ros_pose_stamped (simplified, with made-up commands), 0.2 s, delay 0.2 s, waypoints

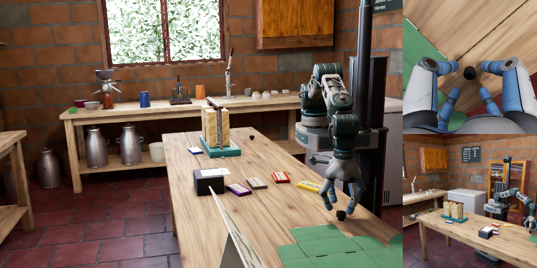R 226 636 58, 0 -1 -100, -99 -17 0, 65, tips 0 -42 157, 42 0 157, 0 42 158, -42 0 158. Base. Camera 713 1716 567, -4 -97 -22, -100 5 -5
pose: {position: {x: 0.2260, y: 0.6356, z: 0.0575}, orientation: {x: 0.765, y: -0.644, z: 0.003, w: 0.004}}
gripper: {position: 0.0645}
thumb: {thumb_x: 0.0000, thumb_y: -0.0418, thumb_z: 0.1572}
index: {index_x: 0.0420, index_y: 0.0000, index_z: 0.1570}
middle: {middle_x: 0.0000, middle_y: 0.0418, middle_z: 0.1579}
ring: {ring_x: -0.0420, ring_y: 0.0000, ring_z: 0.1579}
base: {forward: 0.0000, left: 0.0000, turn_left: 0.000}

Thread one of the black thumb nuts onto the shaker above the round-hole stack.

pose: {position: {x: 0.2268, y: 0.6360, z: 0.0572}, orientation: {x: 0.764, y: -0.645, z: 0.001, w: 0.001}}
gripper: {position: 0.0649}
index: {index_x: 0.0419, index_y: 0.0000, index_z: 0.1571}
middle: {middle_x: 0.0000, middle_y: 0.0417, middle_z: 0.1580}
ring: {ring_x: -0.0419, ring_y: 0.0000, ring_z: 0.1579}
